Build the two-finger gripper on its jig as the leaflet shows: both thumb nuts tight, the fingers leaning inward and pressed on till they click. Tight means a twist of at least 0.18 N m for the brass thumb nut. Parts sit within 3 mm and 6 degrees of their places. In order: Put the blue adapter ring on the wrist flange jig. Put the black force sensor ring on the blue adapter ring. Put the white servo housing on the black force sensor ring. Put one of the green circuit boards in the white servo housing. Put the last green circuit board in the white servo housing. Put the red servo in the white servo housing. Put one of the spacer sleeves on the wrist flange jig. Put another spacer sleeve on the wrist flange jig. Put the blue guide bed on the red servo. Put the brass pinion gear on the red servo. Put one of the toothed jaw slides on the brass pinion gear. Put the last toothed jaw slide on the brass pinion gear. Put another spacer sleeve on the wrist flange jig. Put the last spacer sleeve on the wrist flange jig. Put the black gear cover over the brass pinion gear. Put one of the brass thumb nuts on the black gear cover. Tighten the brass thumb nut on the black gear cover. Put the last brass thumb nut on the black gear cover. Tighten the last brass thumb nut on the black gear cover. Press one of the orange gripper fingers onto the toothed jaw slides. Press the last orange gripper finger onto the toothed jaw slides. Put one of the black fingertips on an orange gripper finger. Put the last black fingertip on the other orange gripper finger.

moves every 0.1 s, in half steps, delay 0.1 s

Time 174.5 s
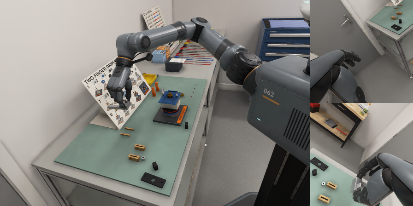C533 R464596403499600499456498410015t516524623i525566625m506545564r486543556e545556479 L540600255500600499593500463096t517522617i530385618m506384619r481384616e643588248

R547460490499490497500
R528476493499494497500
R511490496
hold
R500498500
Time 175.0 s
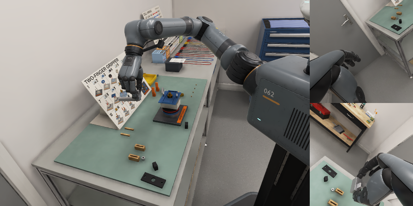C533 R475587401500600499463499407015t516524623i525566625m506545564r486543556e549556480 L540600255499600499593500463096t517522617i530385618m506384619r481384616e643588248

hold
B499500503
R500500500 B495500511
B491500524
B486500537
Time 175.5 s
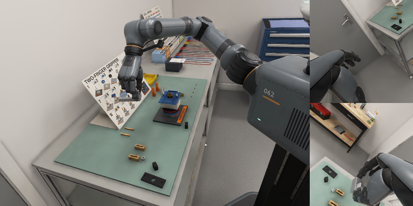C533 R475587400500600499464499407015t516524623i525566625m506545564r486543556e549556480 L541600254500600499593500464096t517522617i530385618m506384619r481384616e645588249

R506496496t505519496 L507498499 B481499548
B477499557
R503498499 L504498500 B474498564
B472498569
R500500500 L502500501 B470498574
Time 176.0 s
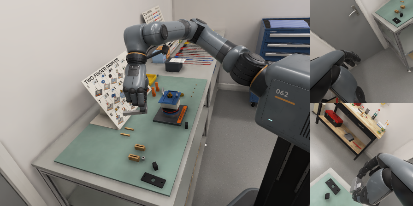C533 R483587378500600499482499402015t517524624i525566625m506545564r486543556e540556470 L576600247500600499598500482096t517522617i530385618m506384619r481384616e678588261

B469498576
B468498577
L502498501 B469498575
B471498572
B473498566
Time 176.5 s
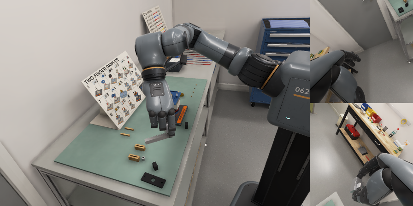C533 R503587348501600499511499401015t517524624i525566625m506545564r486543556e530556453 L629600250500600499599500510096t517522617i530385618m506384619r481384616e723588292

B476498558
R499500502 L497500501 B480499547
B484499538
B488499527
R496502500 L496500498 B493499516
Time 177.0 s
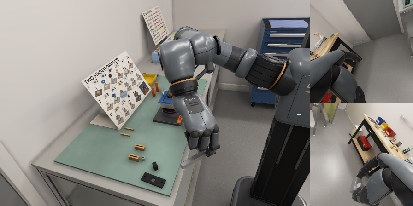C533 R522587332501600499532499405015t517524624i525566625m506545564r486543556e527556439 L666600261500600499595500531096t517522617i530385618m506384619r481384616e748588322

R496500500 L495500497 B497499502
R496500500 B494500488
B487500473
L499498506 B479500459
R503496512 B472501446
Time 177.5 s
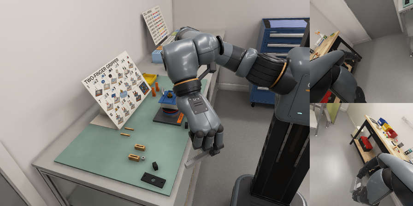C533 R523588335501600500531499405015t517524624i525566625m506545564r486543556e529556444 L666601264500600500595500531096t517522617i530385618m506384619r481384616e750588326

L501496507 B466502435
R501498507 B463502428
L498500499 B461502426
B461503426
B463503428
